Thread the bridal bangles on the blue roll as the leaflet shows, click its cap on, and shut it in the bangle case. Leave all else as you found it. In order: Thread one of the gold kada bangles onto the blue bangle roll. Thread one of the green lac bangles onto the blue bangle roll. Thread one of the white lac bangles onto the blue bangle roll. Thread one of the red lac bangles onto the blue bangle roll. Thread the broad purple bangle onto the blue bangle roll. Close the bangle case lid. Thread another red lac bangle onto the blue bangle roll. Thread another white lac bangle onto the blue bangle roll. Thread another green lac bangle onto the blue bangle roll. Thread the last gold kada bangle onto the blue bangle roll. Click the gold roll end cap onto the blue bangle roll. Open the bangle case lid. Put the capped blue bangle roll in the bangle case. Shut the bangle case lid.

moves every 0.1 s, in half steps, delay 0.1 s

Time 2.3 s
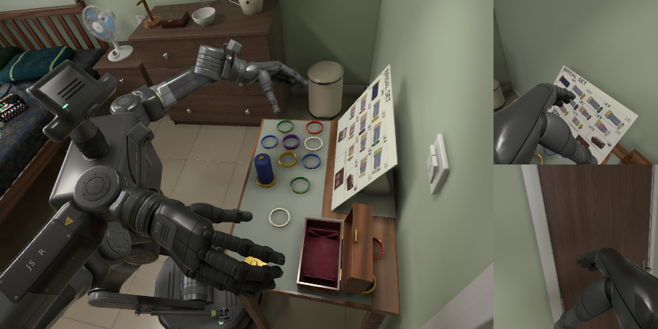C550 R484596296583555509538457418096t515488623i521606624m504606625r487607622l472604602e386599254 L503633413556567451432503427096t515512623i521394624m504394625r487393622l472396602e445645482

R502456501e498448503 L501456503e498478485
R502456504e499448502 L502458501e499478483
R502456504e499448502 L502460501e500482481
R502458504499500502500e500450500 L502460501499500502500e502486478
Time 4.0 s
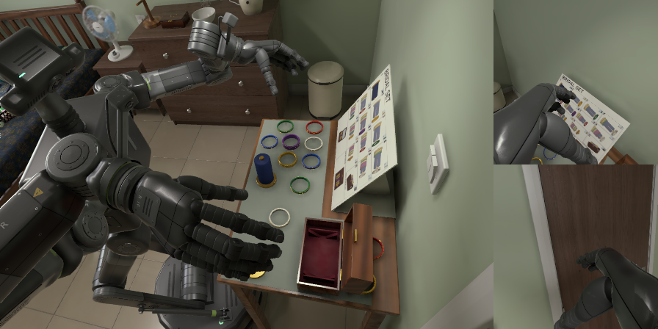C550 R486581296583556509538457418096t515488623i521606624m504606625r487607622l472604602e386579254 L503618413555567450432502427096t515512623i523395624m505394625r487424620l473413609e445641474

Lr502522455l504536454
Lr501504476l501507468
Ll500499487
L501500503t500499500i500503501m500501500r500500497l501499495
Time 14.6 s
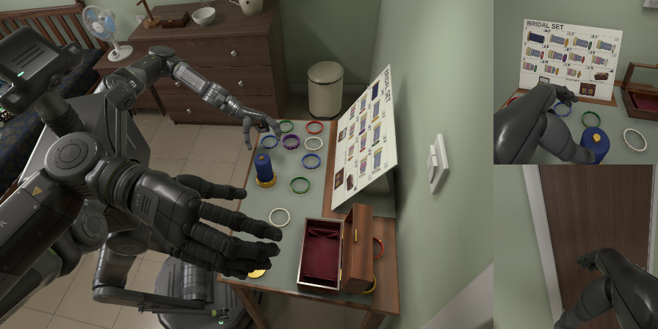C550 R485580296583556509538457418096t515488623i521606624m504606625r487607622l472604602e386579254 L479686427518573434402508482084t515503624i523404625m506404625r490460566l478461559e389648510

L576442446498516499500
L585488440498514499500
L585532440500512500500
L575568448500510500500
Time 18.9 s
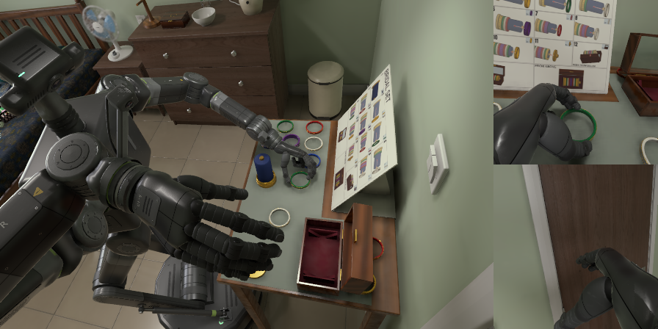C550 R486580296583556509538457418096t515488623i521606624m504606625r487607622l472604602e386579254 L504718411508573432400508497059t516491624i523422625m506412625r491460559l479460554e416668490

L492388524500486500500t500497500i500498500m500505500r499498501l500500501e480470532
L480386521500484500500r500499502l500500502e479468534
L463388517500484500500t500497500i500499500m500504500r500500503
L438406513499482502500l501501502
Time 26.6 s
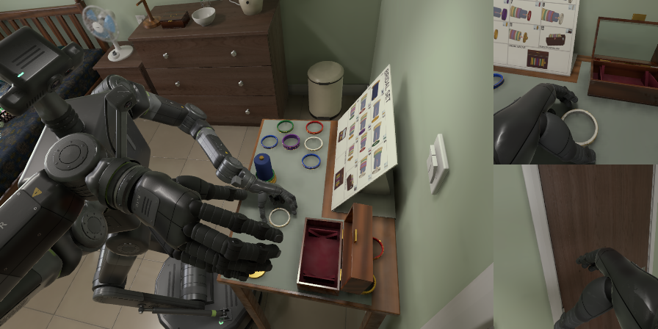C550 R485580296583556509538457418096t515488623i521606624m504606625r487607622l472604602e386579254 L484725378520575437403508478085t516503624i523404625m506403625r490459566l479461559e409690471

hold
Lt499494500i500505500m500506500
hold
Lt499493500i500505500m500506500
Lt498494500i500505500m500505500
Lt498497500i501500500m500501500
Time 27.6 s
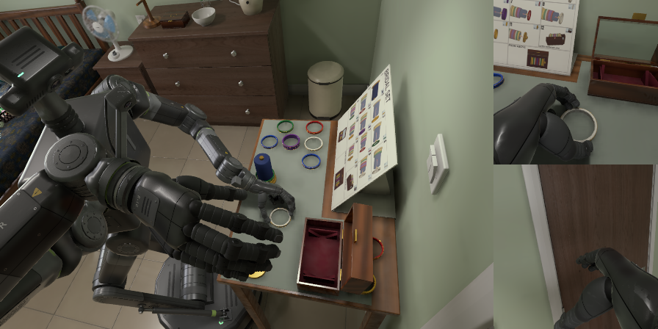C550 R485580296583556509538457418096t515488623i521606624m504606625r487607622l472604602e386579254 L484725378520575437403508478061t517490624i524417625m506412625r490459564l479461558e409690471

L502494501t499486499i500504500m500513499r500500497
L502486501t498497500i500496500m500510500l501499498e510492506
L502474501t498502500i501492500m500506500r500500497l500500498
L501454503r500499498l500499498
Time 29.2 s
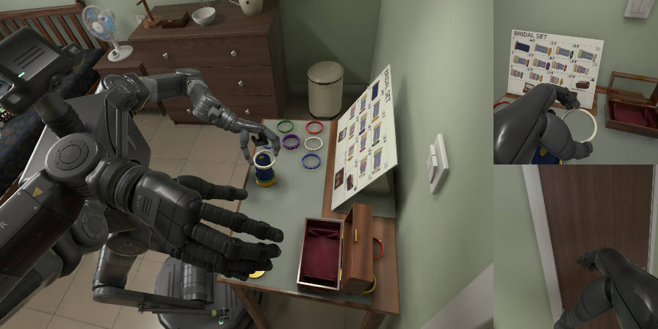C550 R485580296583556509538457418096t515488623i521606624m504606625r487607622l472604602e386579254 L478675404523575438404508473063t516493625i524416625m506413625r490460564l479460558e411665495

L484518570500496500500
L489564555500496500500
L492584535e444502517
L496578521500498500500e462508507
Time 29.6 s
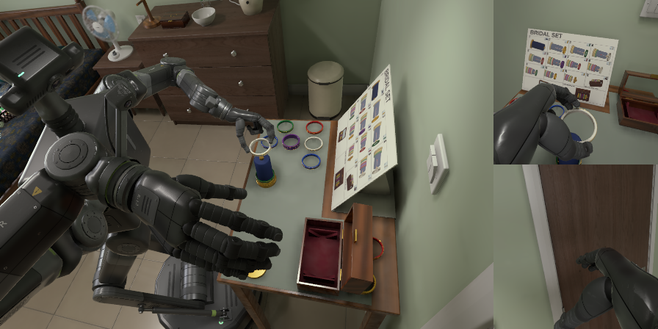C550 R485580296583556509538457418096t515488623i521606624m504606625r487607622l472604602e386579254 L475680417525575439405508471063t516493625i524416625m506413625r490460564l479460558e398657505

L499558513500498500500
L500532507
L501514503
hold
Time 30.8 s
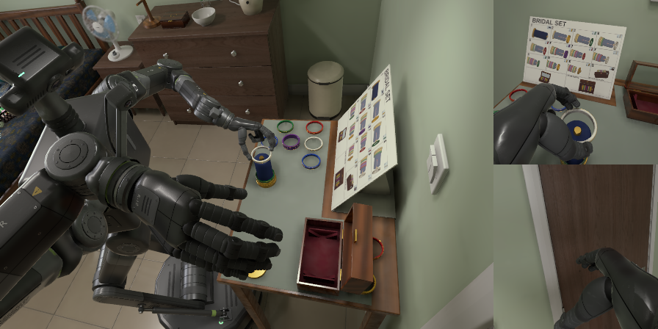C550 R485580296583556509538457418096t515488623i521606624m504606625r487607622l472604602e386579254 L474690419526575439405508470063t516493625i524416625m506413625r490460564l479460558e393659505

L500512500
L497524501
L497536501
L499542502
L500558500
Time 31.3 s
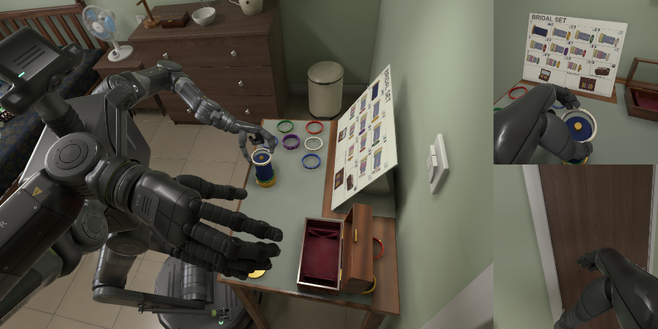C550 R485580296583556509538457418096t515488623i521606624m504606625r487607622l472604602e386579254 L474694419526575439405508470063t516493625i524416625m506413625r490460564l479460558e391661505

L500572500
L500576500
L502572501e489528484
L502556501e494522487
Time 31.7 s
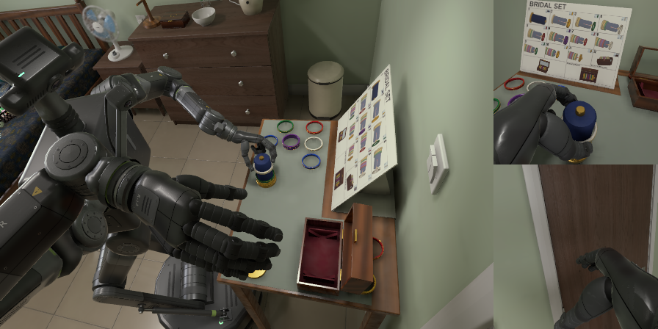C550 R485580296583556509538457418096t515488623i521606624m504606625r487607622l472604602e386579254 L474707419525575439405508470063t516493625i524416625m506413625r490460564l479460558e389667502

L502538501e496514491
L500518500
hold
L500500500
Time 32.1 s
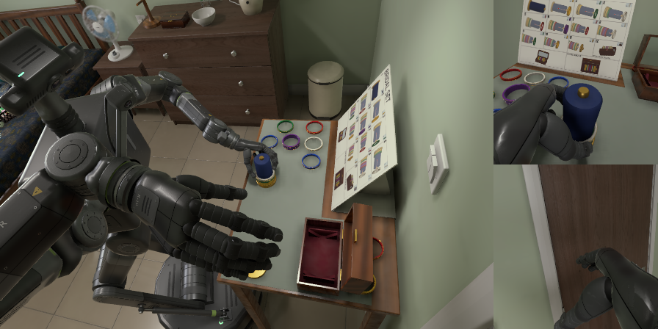C550 R485580296583556509538457418096t515488623i521606624m504606625r487607622l472604602e386579254 L474715419526575439405508470063t516493625i524416625m506413625r490460564l479460558e387670500

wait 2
L502498501t500498500m500502500
L502496504t500499500m500501500
L498492515500498500500t500501500i500499500m500499500
L493486533500496500500t500502500i500498500m500498500
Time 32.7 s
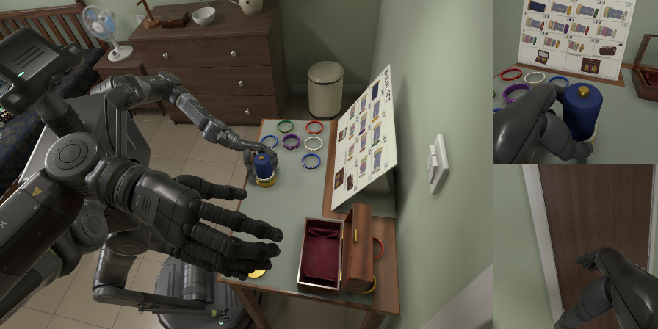C550 R485580296583556509538457418096t515488623i521606624m504606625r487607622l472604602e386579254 L474715419526575439405508470063t516493624i524416625m506413625r490460564l479460558e387670500

L486478560498492499500t500503500i500496500m500497500
L487474581498490499500t500508500i500490500m500492500r500500501l500500501
L514480591498488499500t500508500i500490500r500500502
L549490592498488499500
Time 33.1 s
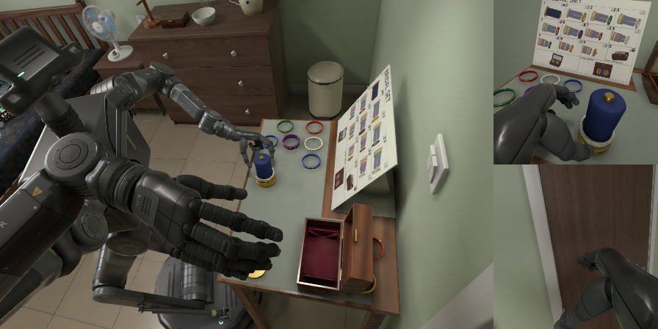C550 R485580296583556509538457418096t515488623i521606624m504606625r487607622l472604602e386579254 L471711432530574440407508465076t516499625i524408626m506407626r490460564l478460558e382662506

L578502582497488501500l500501501
L590508575498488499500t499501500i500499500
L595510571498488499500e545504493
L595512571498488499500e549504490
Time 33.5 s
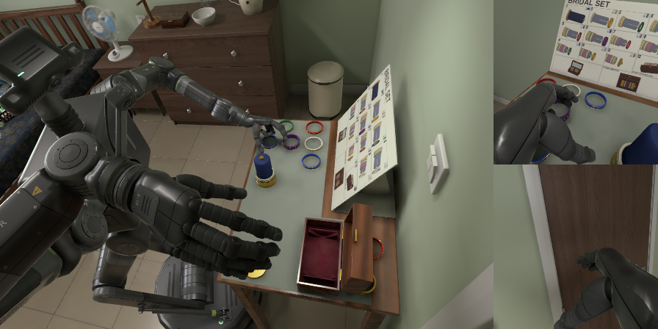C550 R485580296583556509538457418096t515488623i521606624m504606625r487607622l472604602e386579254 L486711448535573441410508457084t515503624i524404626m506404625r490460566l478461559e384658508

L597510571498486499500e554504489
L593512570498486499500
L593510570500488500500
L593510570500488500500
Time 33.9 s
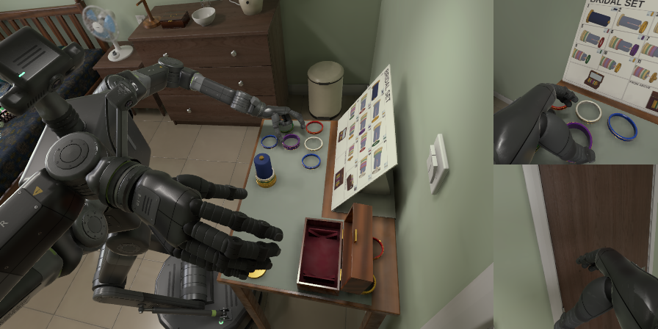C550 R485580297583556509538457418096t515488623i521606624m504606625r487607622l472604602e386579254 L504714462540572443414508450084t515503625i524404626m506404625r490460566l478461560e394658506

L591508566499488497500
L579510559498488499500
L563506547500490500500
L542504531
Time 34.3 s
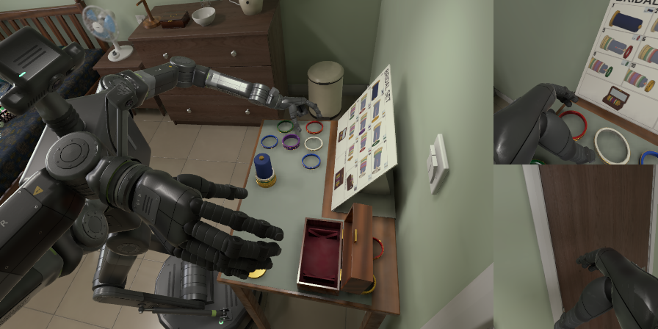C550 R485580297583556509538457418096t515488623i521606624m504606625r487607622l472604602e386579254 L521716474544571445418508443084t515503625i524404626m506404625r490460566l478461560e407657502

L521502516501496498500
hold
hold
hold
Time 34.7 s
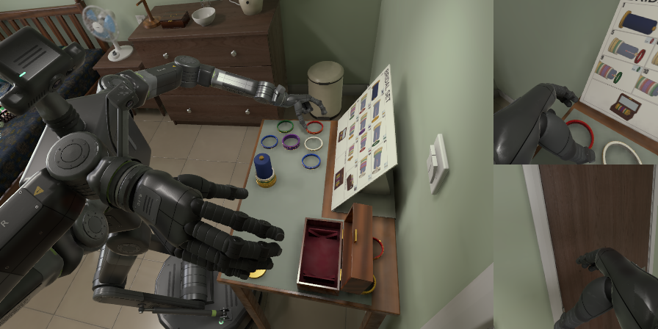C550 R486580297583556509538457418096t515488623i521606624m504606625r487607622l472604602e386579254 L525716478546571447419509442084t515503625i524404626m506404625r490460566l478461560e411656500

hold
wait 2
L498500499
hold
L498500499
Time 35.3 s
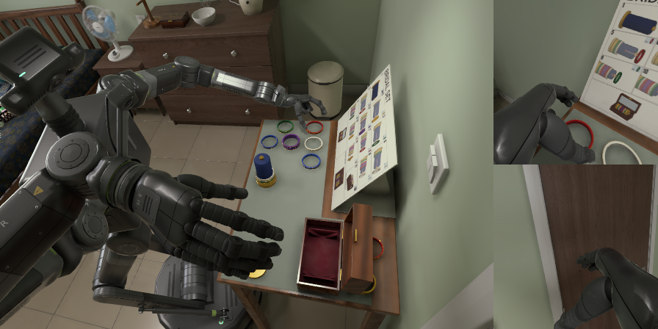C550 R485580297583556509538457418096t515488623i521606624m504606625r487607622l472604602e386579254 L525716477546571447419509442084t515503625i524404626m506404625r490460566l478461560e411657500

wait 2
L501508498
L501518498
L501530498
L500536500
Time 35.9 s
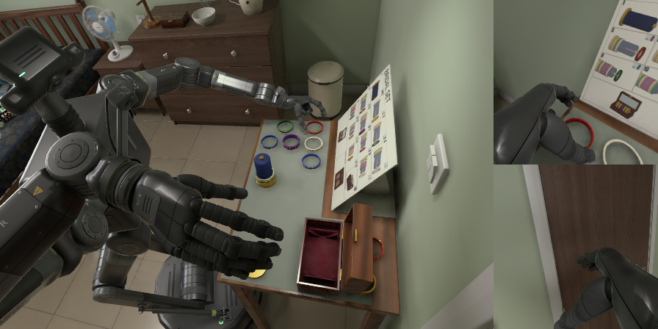C550 R485580297583556509538457418096t515488623i521606624m504606625r487607622l472604602e386579254 L525718477546571447419509442084t515503625i524404626m506404625r490460566l478461560e411658499

L500534500
L500524500
L500512500
hold
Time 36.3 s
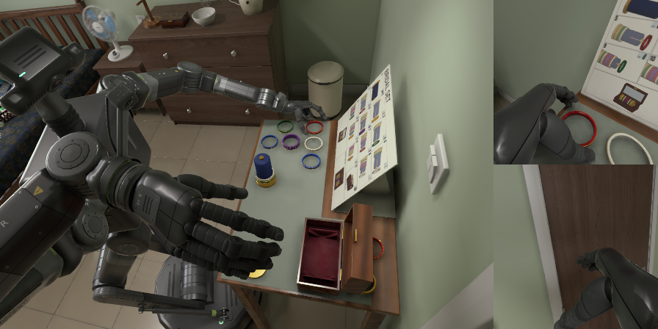C550 R485580297583556509538457418096t515488623i521606624m504606625r487607622l472604602e386579254 L525724477546571447419509442084t515503625i524404626m506404625r490460566l478461560e413661497

hold
hold
Lt499498500i500502500m500503500
Lt499492500i500508500m500505500
Lt499490500i500509500m500505500
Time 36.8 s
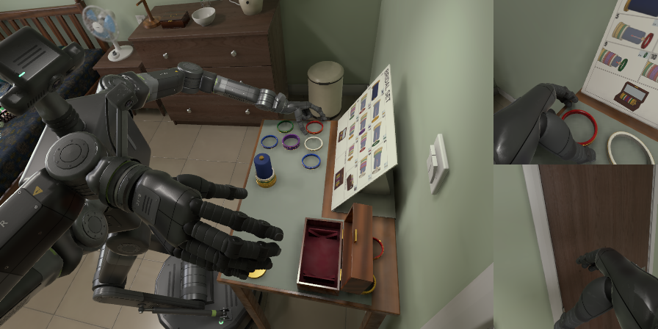C550 R485580297583556509538457418096t515488623i521606624m504606625r487607622l472604602e386579254 L525725477546571447419508441082t516502625i524405626m506406625r490460566l478461560e413661496

Lt499496500i500504500m500505500
Lt498496500i500503500m500505500
Lt498496500m500502500
Lt499487500i499506500m500505499r500500498l501499498
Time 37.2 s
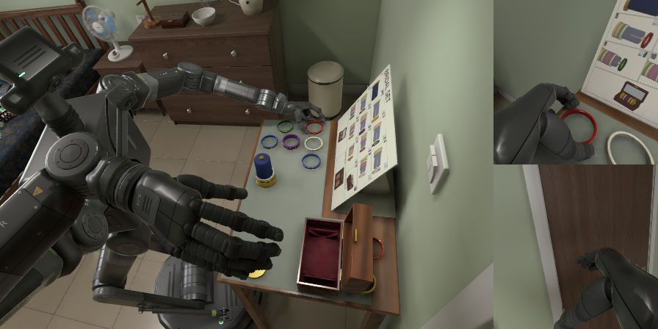C550 R485580296583556509538457418096t515488623i521606624m504606625r487607622l472604602e386579254 L525725477546571447419508441068t517496625i524413626m506412625r490460566l478461560e413661496

Lt500476498i499512499m500510498r500500497l501499497
Lt500475497i499512499m500512498
L502496501t499489499i500503500m500508499r500500497l501500498
L502490501t498497500i500496501m500507500r500500497l500500498
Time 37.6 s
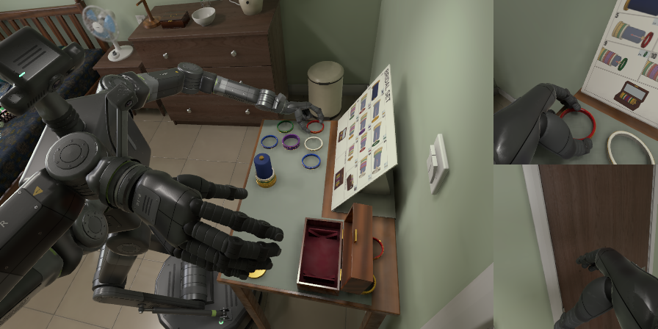C550 R485580296583556509538457418096t515488623i521606624m504606625r487607622l472604602e386579254 L525725477546571447419508441056t517488625i523424625m506411625r491460563l479460557e413662496

L500476500t498500500i501493501m500506500l500500498
L498460496t498501500i500494500m500504500r499500497l500500498
L482442479500502500500t499501500r499499498l500499498
L465428462499506502500i500497500m500502500l500499499e463470533
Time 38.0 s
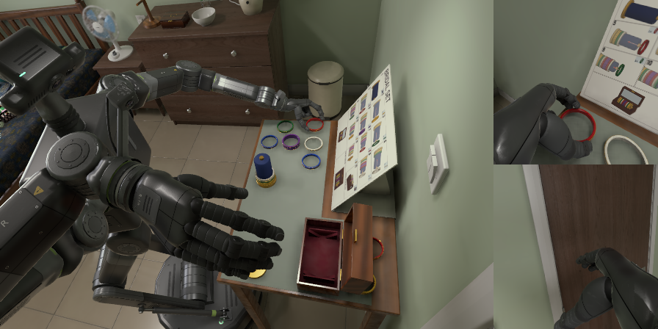C550 R486580297583556509538457418096t515488623i521606624m504606625r487607622l472604602e386579254 L525720477546571447419509441062t515492625i523417626m506411625r490460559l479460554e412660498

L447424441499508502500t500498500i500501500m500504500r500499501l500500501e454470535
L439424431500510500500t501498500r500499502
L432432424500510500500r500500503l501501502
L432430424500512500500
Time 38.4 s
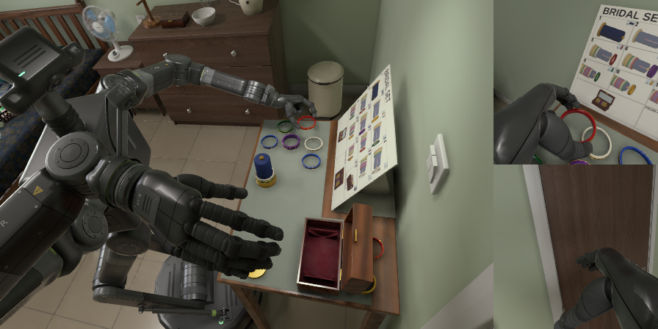C550 R485580297583556509538457418096t515488623i521606624m504606625r487607622l472604602e386579254 L515706465543571445417508446063t516493625i523417626m506413625r490459560l478460555e403655504

L433430422500512500500i501499500m500502500r500500502l500500502
L435430424500512500500t500498500
L435432424499510502500r500500501
L435432426499510502500r500500501l501500501
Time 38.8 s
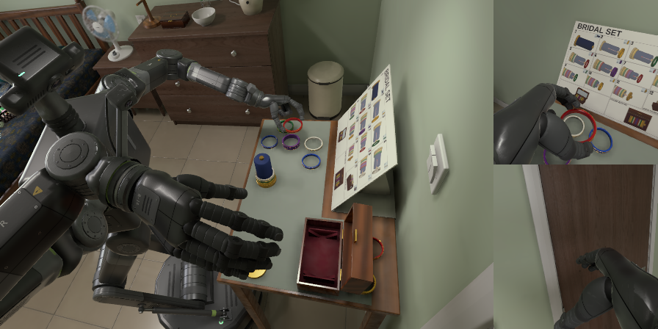C550 R485580297583556509538457418096t515488623i521606624m504606625r487607622l472604602e386579254 L501692450539571442413509452063t516493625i524417626m506413625r490459563l478460557e396651508

L435432424499512502500
L434432425500512500500r500500501
L435432424500512500500e504478505
L437438427500510500500l500500501
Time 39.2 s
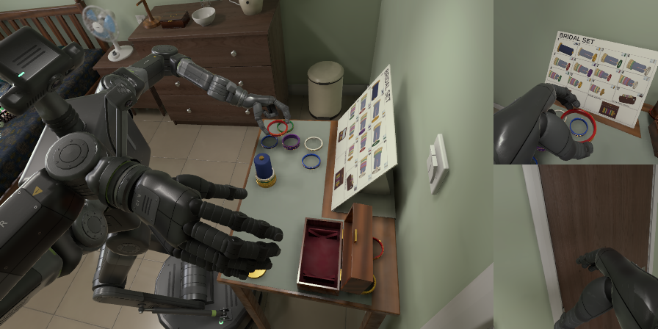C550 R485580296583556509538457418096t515488623i521606624m504606625r487607622l472604602e386579254 L488679435535572440410509457063t516493625i524417626m506413625r490459564l479460558e393647510

L440472430499512502500t500499500
L447518438499512502500
L462564455499512502500
L479584473498510499500r500501501
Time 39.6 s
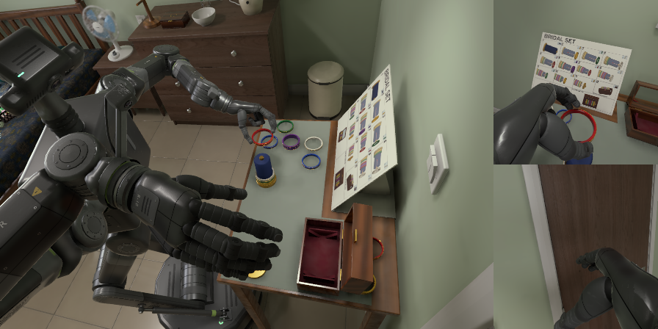C550 R485580296583556509538457418096t515488623i521606624m504606625r487607622l472604602e386579254 L477676422531572437407508464064t516493625i524417626m506413625r490459564l479460558e395647509

L490578486500508500500
L494554491500506500500
L497526498
L500510500
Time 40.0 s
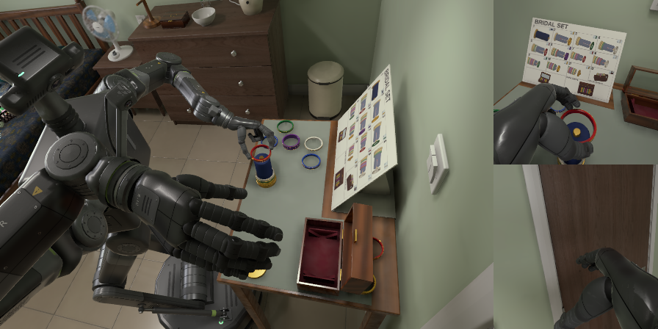C550 R485580296583556509538457418096t515488623i521606624m504606625r487607622l472604602e386579254 L474689419527571436405508469064t516493625i524417626m506413625r490460565l479460558e393654507

hold
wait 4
L503498502
hold
hold
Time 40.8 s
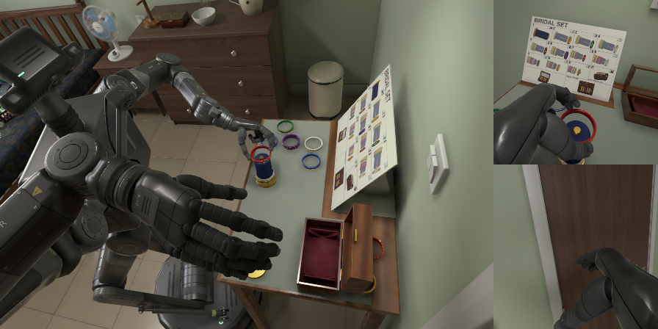C550 R485580296583556509538457418096t515488623i521606624m504606625r487607622l472604602e386579254 L474690419527571436405508469064t516493625i524417626m506413625r490460565l479460558e393655507

hold
L498510499
L497522498
L497534498
L500540500
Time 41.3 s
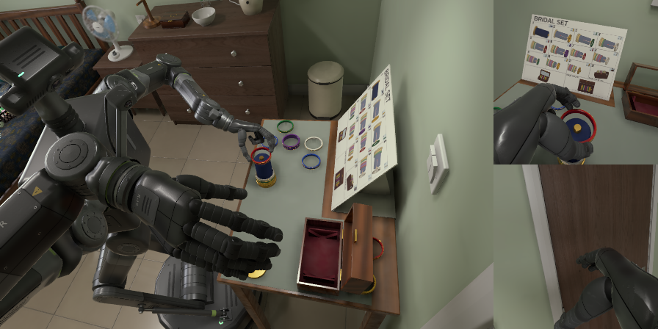C550 R485580296583556509538457418096t515488623i521606624m504606625r487607622l472604602e386579254 L474692419527571436405508469064t516493625i524417626m506413625r490460565l479460558e392655507

L500554500
L502564501e495526490
L500568500e493528489
L500562500e494528487
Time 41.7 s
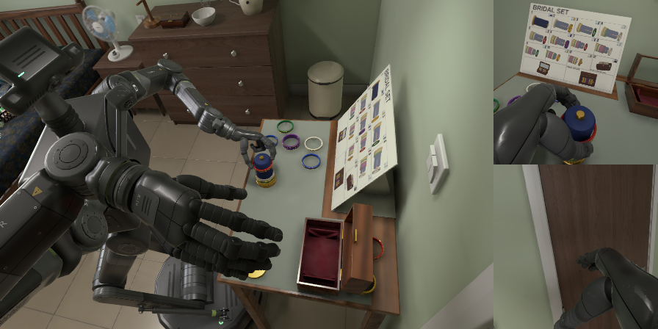C550 R485580296583556509538457418096t515488623i521606624m504606625r487607622l472604602e386579254 L474704419527571436405508469064t516493625i524417626m506413625r490460565l479460558e391660505

L500548500
L502534501
L502516501
L502506501
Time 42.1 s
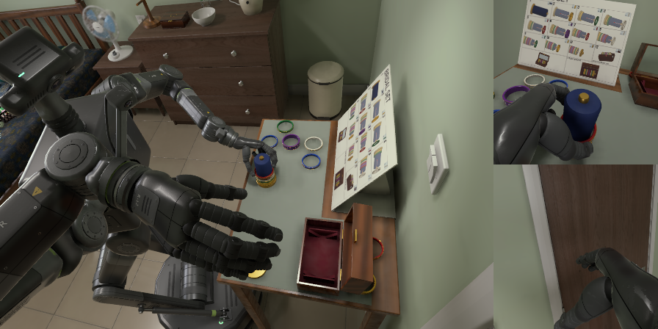C550 R485580296583556509538457418096t515488623i521606624m504606625r487607622l472604602e386579254 L474712419527571436405508469064t516493625i524417626m506413625r490460565l479460558e390665503

hold
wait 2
L502496501t500499500m500501500
L501494503t499500500m500501500
L496492514500498500500t500501500i500499500m500499500
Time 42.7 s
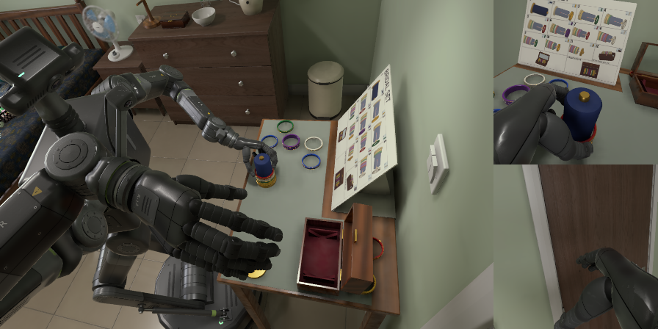C550 R485580296583556509538457418096t515488623i521606624m504606625r487607622l472604602e386579254 L474713419527571436405508469064t516493625i524417626m506413625r490460565l479460558e390665503

L492490528500496500500t500502500i500498500m500498500
L486482553502494501500t500503500i500495500m500496500
L484476570502492501500t500509500i500489500m500491500l500500501
L503480585502488501500t499507500i500490500m500493500r500500501
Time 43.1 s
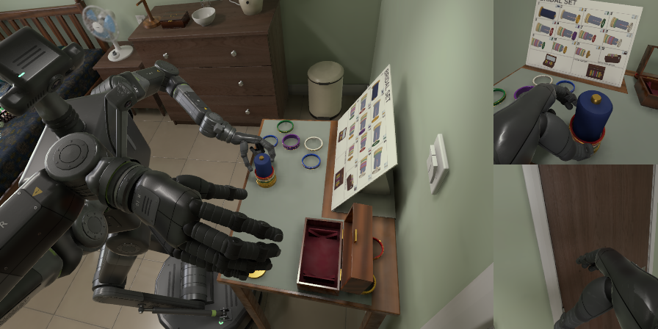C550 R485580296583556509538457418096t515488623i521606624m504606625r487607622l472604602e386579254 L472710426529572437406508466070t516496625i524413626m506410626r490460565l479460558e386661506

L530492587502486501500
L559506582502486501500l500501500
L578514575502486501500e527496498
L585520568502488501500
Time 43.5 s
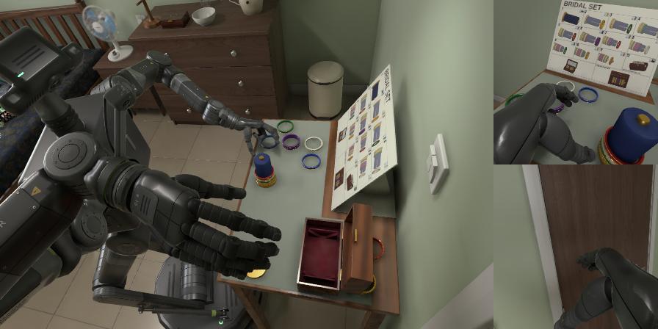C550 R485580296583556509538457418096t515488623i521606624m504606625r487607622l472604602e386579254 L478709443534573441410508458083t515502625i524404626m506404626r490460566l478461559e383653510

L584520565503488502500
L578520561503488502500
L570516554502490501500
L553512543502492501500
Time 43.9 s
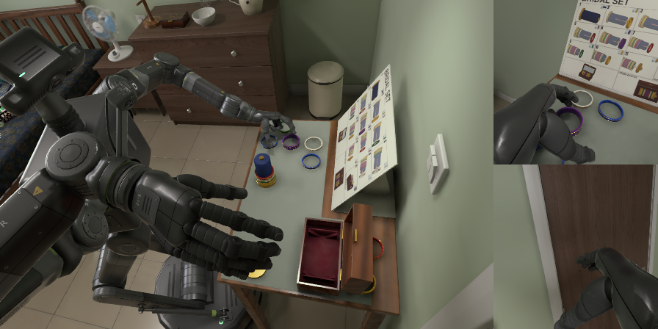C550 R485580297583556509538457418096t515488623i521606624m504606625r487607622l472604602e386579254 L492713454537574444413508452083t515502625i524404626m506404626r490460566l478461559e390655508

L535506527502494501500
L518502513
hold
hold
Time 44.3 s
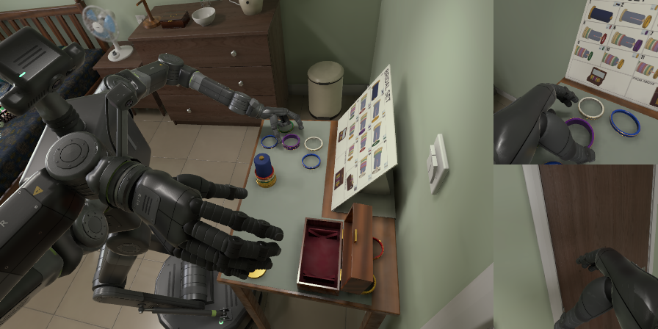C550 R485580297583556509538457418096t515488623i521606624m504606625r487607622l472604602e386579254 L501715460539574446415507448083t515502625i524404626m506404626r490460566l478461559e394656507

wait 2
L500510500
L502520501
L503532499
L503534499
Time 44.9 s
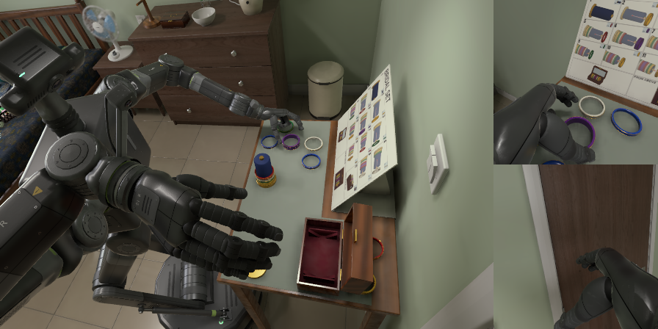C550 R485580296583556509538457418096t515488623i521606624m504606625r487607622l472604602e386579254 L500717460539575446415508448083t515502625i524404626m506404626r490460566l478461559e394657506

L501534498
L500524500
L500514500
hold
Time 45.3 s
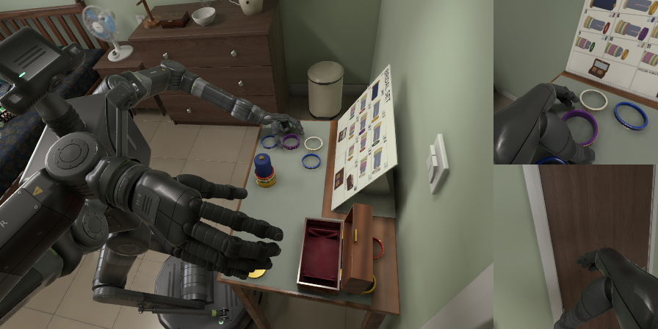C550 R485580297583556509538457418096t515488623i521606624m504606625r487607622l472604602e386579254 L501723460539574446415507448083t515502625i524404626m506404626r490460566l478461559e395661504

hold
hold
Lt500495500i500505500m500505500
Lt500491500i500509500
Lt500496500i500504500m500505500
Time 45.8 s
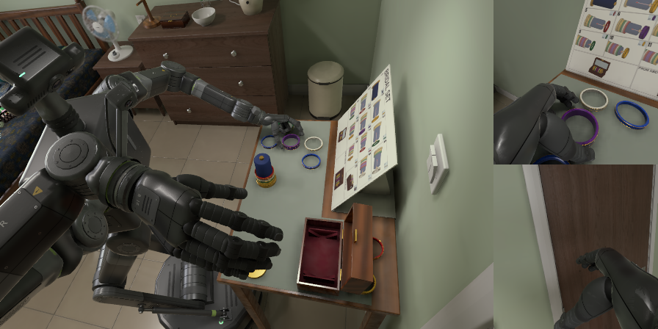C550 R485580296583556509538457418096t515488623i521606624m504606625r487607622l472604602e386579254 L501723460539574446415508448077t515499625i524407626m506407626r490460566l478461559e394662504

Lt500497500i500504500m500505500
Lt500500499i499500500m500501500
Lt500492500i499504500m500503500r500500499
Lt500499500i500501500r500499500
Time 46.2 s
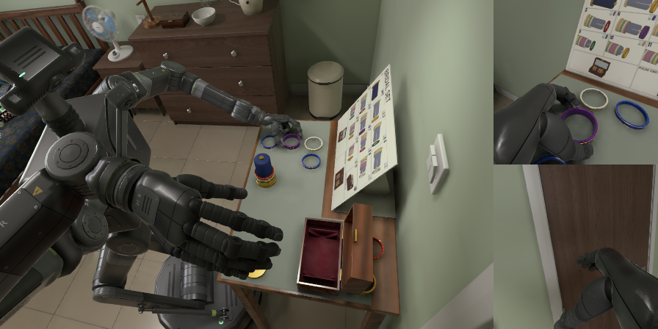C550 R485580296583556509538457418096t515488623i521606624m504606625r487607622l472604602e386579254 L501723460539574446415508448069t515495624i524412626m506411626r490460566l478461559e394662504

Lt500493501i500502500m500504500
L500498500t500487500i500505500m500507499r500499498l501499498
L500494500t501481499i499508500m500509499r500500497
L501486498m500510499l501499497
L501474498t500486499i500504500r500500497
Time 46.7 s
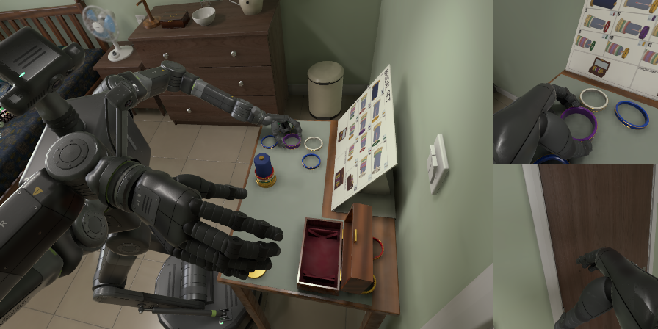C550 R485580296583556509538457418096t515488623i521606624m504606625r487607622l472604602e386579254 L500723460539574446415508448061t515490625i523417626m506411626r490459564l479460558e394661504

L497454493t500491499i500500499m500509499r500500497l500500498e499470513
L488434481500502500500t499494499i500498500m500507499r500500497l500500498e496458518
L479420466500504500500t499496499i500497500m500506499r500500497l500500498e492454521
L468418449500508500500t499497499r500499498l500499498e488460519
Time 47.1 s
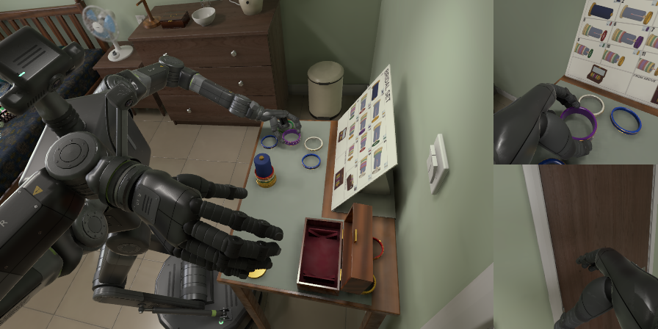C550 R485580297583556509538457418096t515488623i521606624m504606625r487607622l472604602e386579254 L500715459539575446415508448061t516490625i523418625m506411626r490459560l479460555e394656506

L463416442500510500500t499498500i500498500m501505500l500499500e490464515
L461416438500510500500m501504500r500499501l500500501e493468512
L461416438500508500500t500498500r500500503l500501502e496470510
L460416435500508500500l501501502
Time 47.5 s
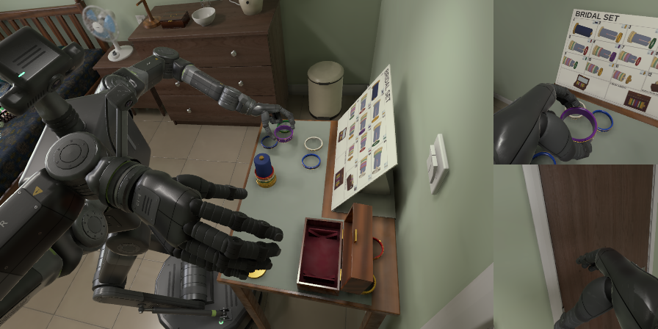C550 R485580296583556509538457418096t515488623i521606624m504606625r487607622l472604602e386579254 L494701450537575445412508452064t515492624i524415626m506412626r490459559l478459554e392649510

L461418438500510500500t500498500m500503500r500501503l501501502
L463418439499510502500l500500502
L463416439499510502500
L462416436500510500500r499500501l500500501
